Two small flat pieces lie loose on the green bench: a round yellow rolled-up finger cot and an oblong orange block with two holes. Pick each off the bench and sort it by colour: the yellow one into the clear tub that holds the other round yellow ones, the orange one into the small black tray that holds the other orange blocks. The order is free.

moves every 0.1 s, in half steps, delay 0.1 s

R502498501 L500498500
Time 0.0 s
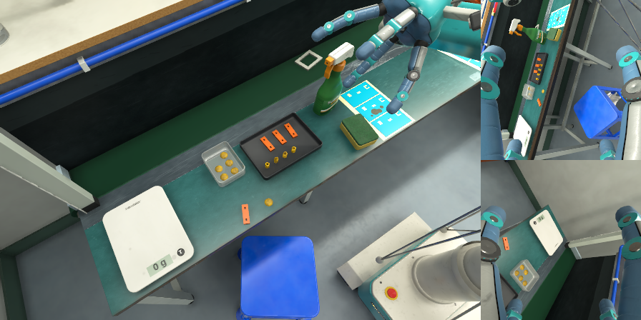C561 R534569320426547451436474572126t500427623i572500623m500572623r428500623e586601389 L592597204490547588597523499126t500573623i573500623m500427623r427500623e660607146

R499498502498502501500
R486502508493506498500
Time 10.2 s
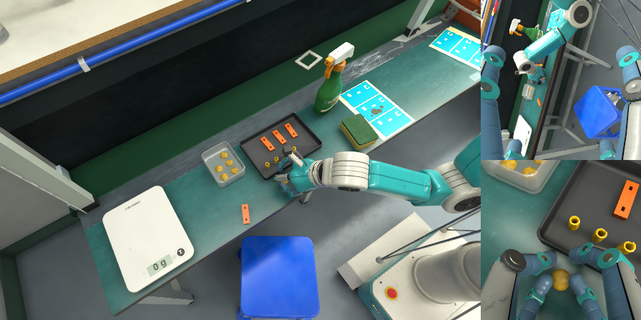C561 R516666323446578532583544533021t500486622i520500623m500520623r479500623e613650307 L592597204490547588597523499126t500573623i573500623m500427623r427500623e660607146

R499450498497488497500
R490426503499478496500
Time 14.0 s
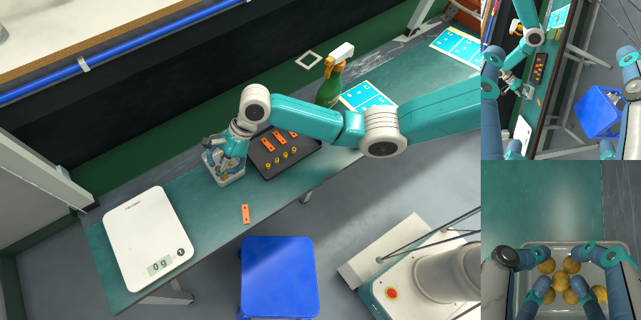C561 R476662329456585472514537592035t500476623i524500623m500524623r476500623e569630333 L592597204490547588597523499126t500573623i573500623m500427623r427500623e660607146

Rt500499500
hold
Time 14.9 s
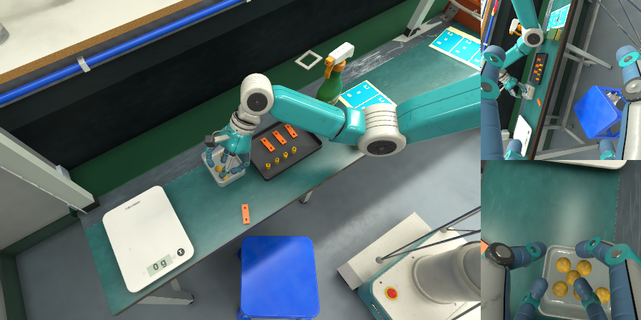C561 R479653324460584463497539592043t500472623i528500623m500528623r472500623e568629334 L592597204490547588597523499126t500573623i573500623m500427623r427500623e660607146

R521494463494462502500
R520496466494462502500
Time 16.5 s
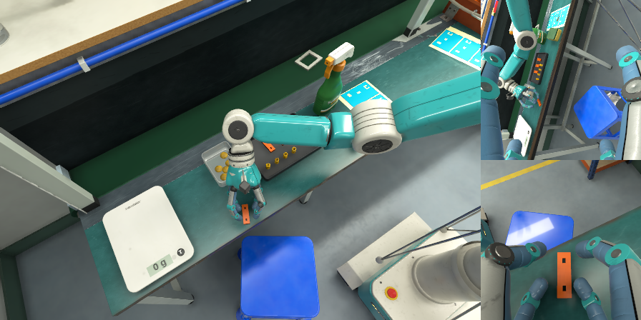C561 R493662299506575434424546546043t500472623i528500623m500528623r471500623e562622331 L592597204490547588597523499126t500573623i573500623m500427623r427500623e660607146

hold
R499500496499500498500
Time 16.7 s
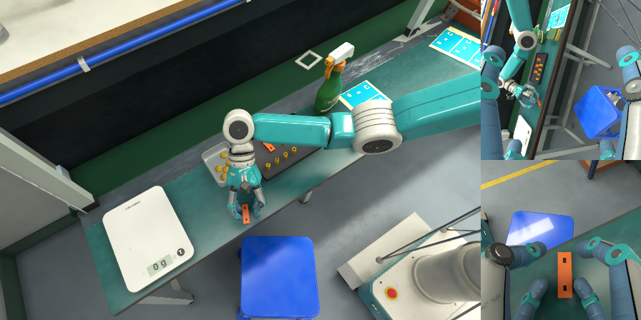C561 R493662299506575434424546546043t500472623i528500623m500528623r471500623e562622331 L592597204490547588597523499126t500573623i573500623m500427623r427500623e660607146

R498502492
R496502493
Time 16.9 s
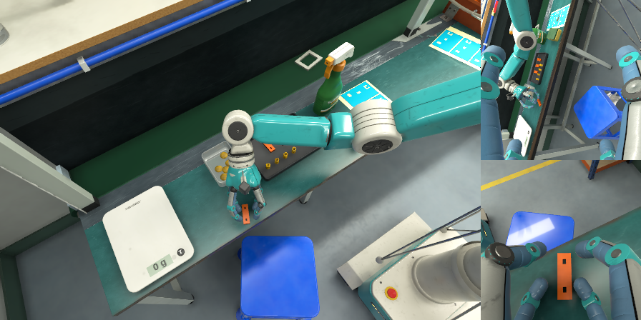C561 R493662298507575434425547546043t500472623i528500623m500528623r471500623e562622331 L592597204490547588597523499126t500573623i573500623m500427623r427500623e660607146

R498504494
R499506498
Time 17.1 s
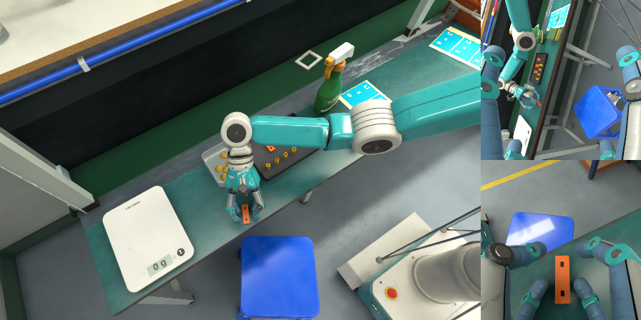C561 R492663297507575434425547546043t500472623i528500623m500528623r471500623e561621330 L592597204490547588597523499126t500573623i573500623m500427623r427500623e660607146

R500508500
R500508500
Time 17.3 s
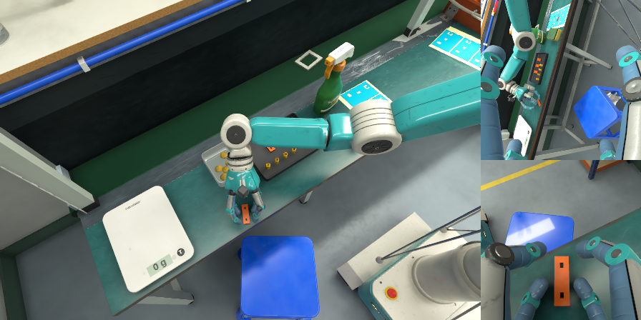C561 R492665297507575434425547546043t500472623i528500623m500528623r471500623e561621330 L592597204490547588597523499126t500573623i573500623m500427623r427500623e660607146

R502508501
R502496501
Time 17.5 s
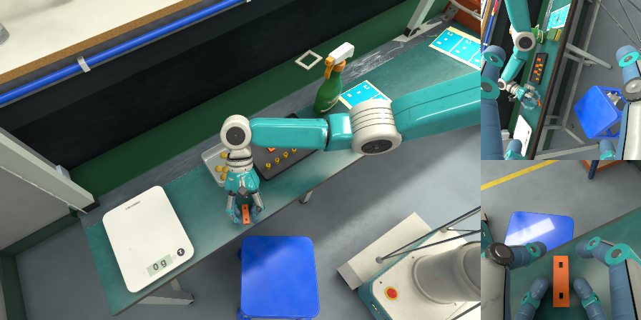C561 R492665297507575434425547546042t500472623i528500623m500528623r472500623e561620330 L592597204490547588597523499126t500573623i573500623m500427623r427500623e660607146

hold
Rm500500501
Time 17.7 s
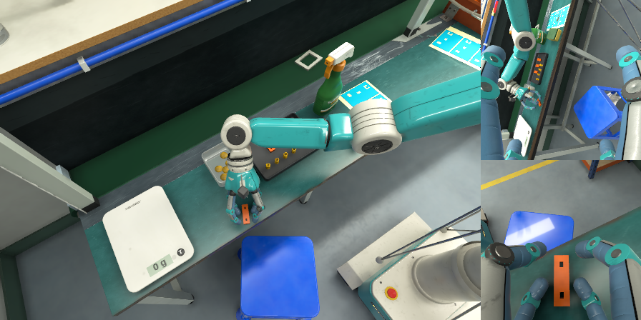C561 R492665297507575434425547546042t500472623i528500623m500528623r472500623e561621330 L592597204490547588597523499126t500573623i573500623m500427623r427500623e660607146

hold
hold
hold
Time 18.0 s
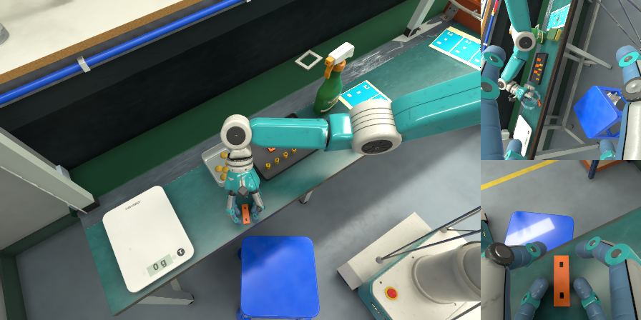C561 R492665297507575434425547546043t500472623i528500623m500528623r472500623e561621330 L592597204490547588597523499126t500573623i573500623m500427623r427500623e660607146

R502502499t500504500i496500500m500495500r503500500
R502504499t500512500i488500500m500487500r511500500
R502504499t500512500i488500500r511500500
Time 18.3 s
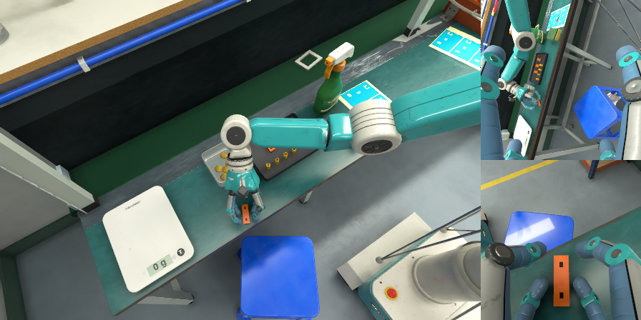C561 R492665297506575434425547546041t500473623i528500623m500527623r472500623e561621330 L592597204490547588597523499126t500573623i573500623m500427623r427500623e660607146

Rt500506500i492500500m500494500r511500501
Rt500505500i494500499m500495499r505500500
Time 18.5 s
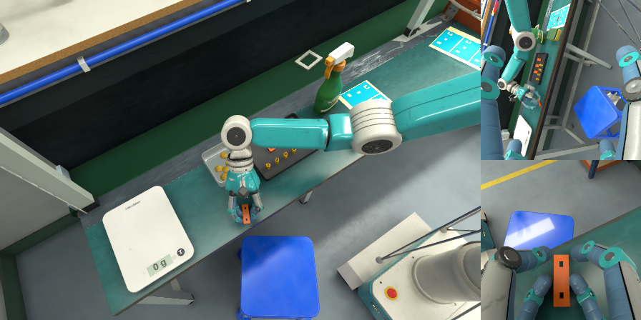C561 R492666297507575434425547546022t500483623i519500624m500518624r480500623e561621330 L592597204490547588597523499126t500573623i573500623m500427623r427500623e660607146

Rt500502499i496500498m500494497r503500498
Ri496500498m500493497r503500497
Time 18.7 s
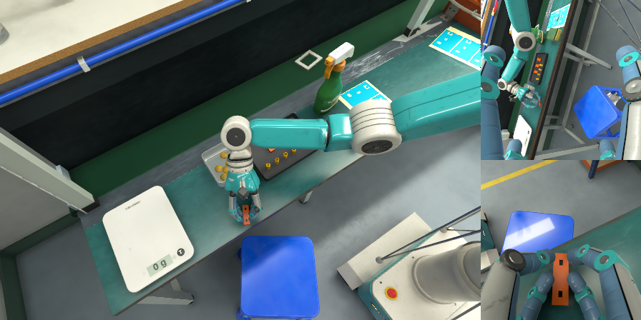C561 R492666297507575434425547546022t500483623i517500623m500518624r481500624e561621330 L592597204490547588597523499126t500573623i573500623m500427623r427500623e660607146

Rt500501498
Rr504500498
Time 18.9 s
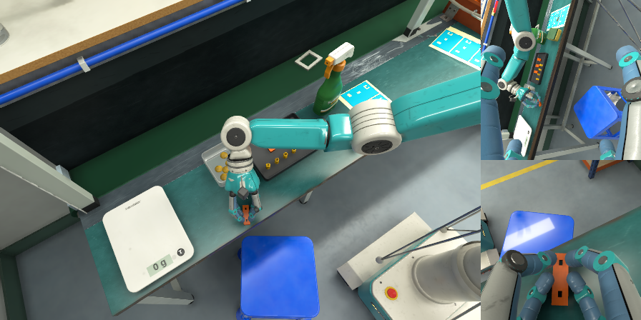C561 R492666297507575434425547546018t500485623i514500622m500517623r481500623e561621330 L592597204490547588597523499126t500573623i573500623m500427623r427500623e660607146

R501496502
R502478506500508500500
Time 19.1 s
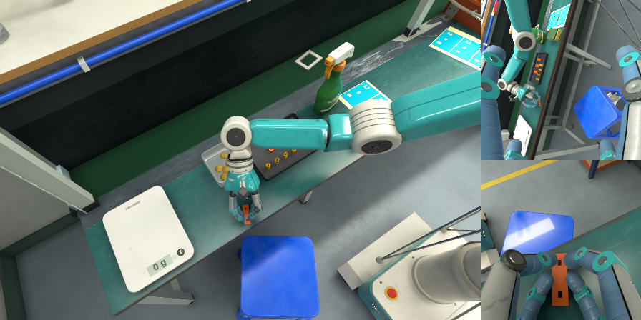C561 R492666297507575434425547546017t500486621i513500622m500516623r480500623e561621330 L592597204490547588597523499126t500573623i573500623m500427623r427500623e660607146

R503458512500518500500
R506454523500528500500
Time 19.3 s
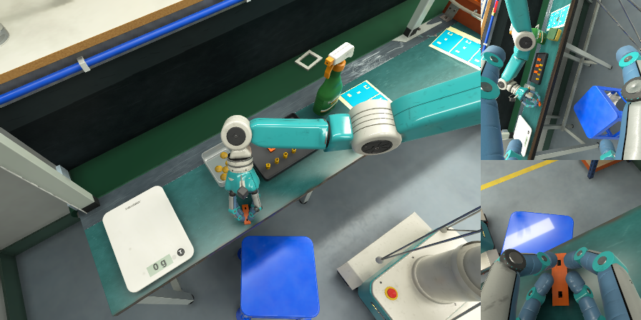C561 R492664297505575434426547548017t500486621i513500622m500516623r480500623e562622330 L592597204490547588597523499126t500573623i573500623m500427623r427500623e660607146

R507460533500534500500
R509472539499536498500
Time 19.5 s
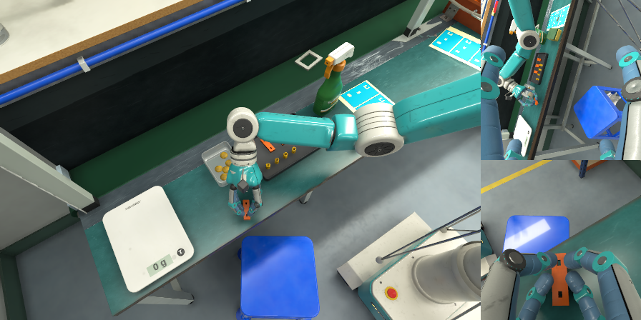C561 R492658300496575434433547557017t500486621i513500622m500516623r480500623e567628332 L592597204490547588597523499126t500573623i573500623m500427623r427500623e660607146

R507478540499538498500
R506484538501538498500
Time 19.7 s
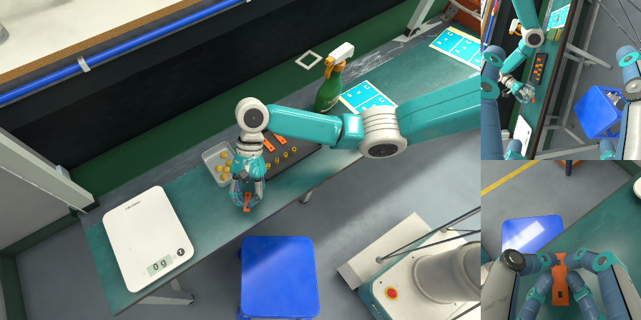C561 R493656305488575435442548566017t500486621i513500622m500516623r480500623e571631333 L592597204490547588597523499126t500573623i573500623m500427623r427500623e660607146

R506486536501538498500
R506488536502538499500
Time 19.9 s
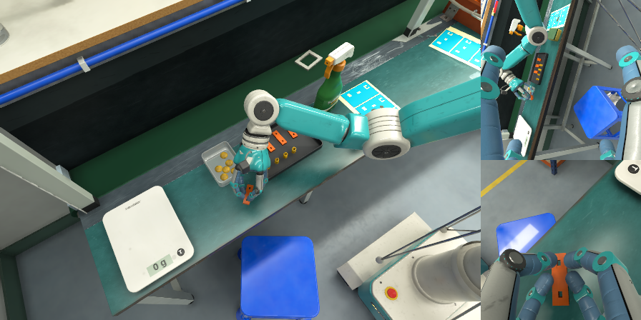C561 R493655308481576437450548572017t500486621i513500622m500516623r480500623e573633333 L592597204490547588597523499126t500573623i573500623m500427623r427500623e660607146

R506488536502538499500
R507492533501538498500
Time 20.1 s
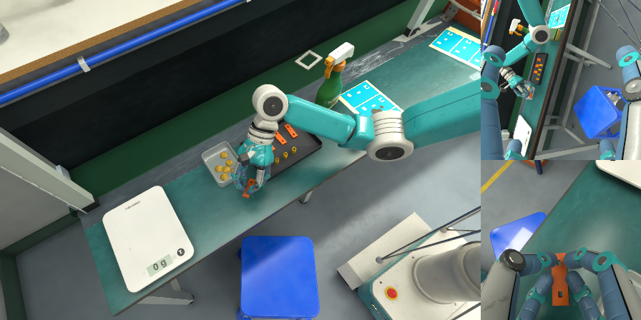C561 R493654312473576441461547579017t500486621i513500622m500516623r480500623e576636333 L592597204490547588597523499126t500573623i573500623m500427623r427500623e660607146

R505492534501538498500
R505492534502538499500
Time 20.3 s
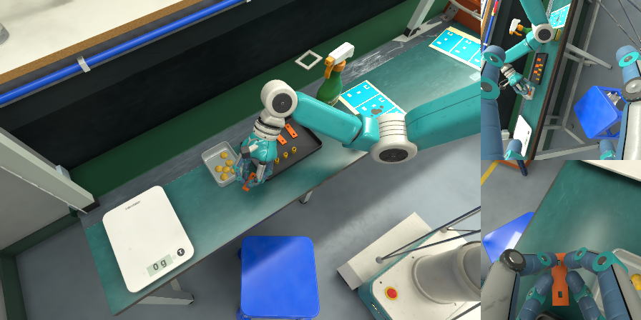C561 R494653316465577446474547584017t500486621i513500622m500516623r480500623e579638333 L592597204490547588597523499126t500573623i573500623m500427623r427500623e660607146

R505494534502538499500
R505496534500538500500
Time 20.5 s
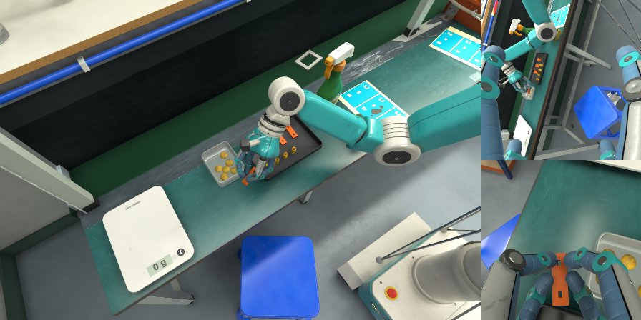C561 R494652320458577452486546588017t500486621i513500622m500516623r480500623e582640332 L592597204490547588597523499126t500573623i573500623m500427623r427500623e660607146

R505494534500538500500
R505496534501538498500
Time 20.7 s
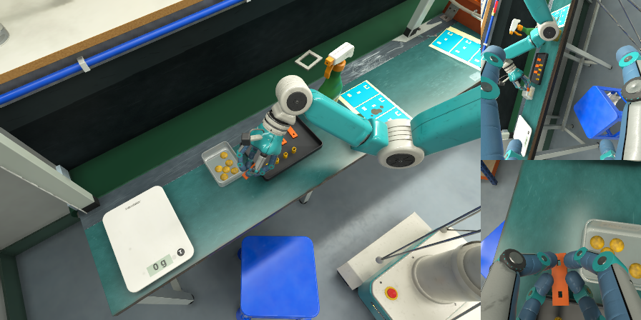C561 R494652323452578459499546589017t500486621i513500622m500516623r480500623e584641331 L592597204490547588597523499126t500573623i573500623m500427623r427500623e660607146

R505496534501538498500
R505498534501538498500
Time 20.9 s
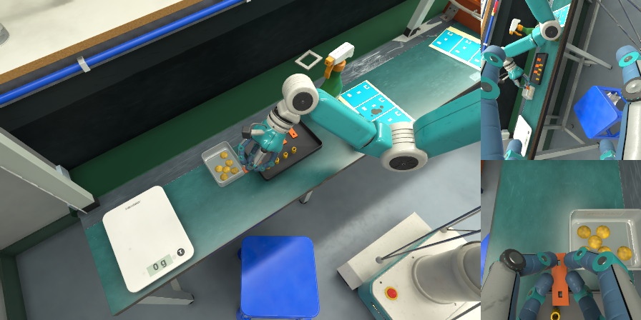C561 R495652327447578467512546588017t500486621i513500622m500516623r480500623e586642330 L592597204490547588597523499126t500573623i573500623m500427623r427500623e660607146

R504498536502538499500
R504498538502538499500
